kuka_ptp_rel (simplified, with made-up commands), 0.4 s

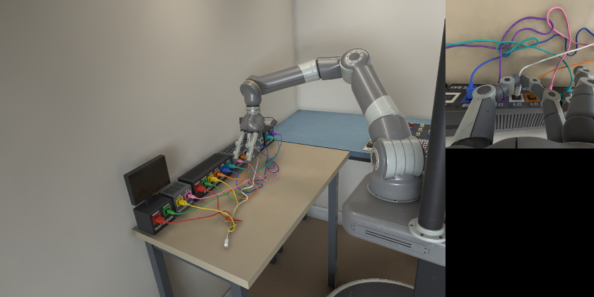R joints 56 56 74 89 -74 90 -103, 636 -82 62, -2 14 -99, -15 98 14, 0, tips 0 -11 176, 30 110 168, 0 8 179, -30 110 168. Torso joints 606. Base. Camera -143 940 653, 63 -67 -40, -76 -64 -13

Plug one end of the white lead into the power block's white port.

PTP_REL {A1 -1.01, A2 0.28, A3 -0.59, A4 -1.38, A5 -0.10, A6 0.46, A7 -0.58}
SET_thumb({thumb_x 0.0, thumb_y -13.2, thumb_z 8.3})
SET_index({index_x 0.0, index_y -10.5, index_z 5.3})
SET_middle({middle_x 0.0, middle_y 18.7, middle_z 14.6})
SET_ring({ring_x 0.0, ring_y -10.5, ring_z 5.3})
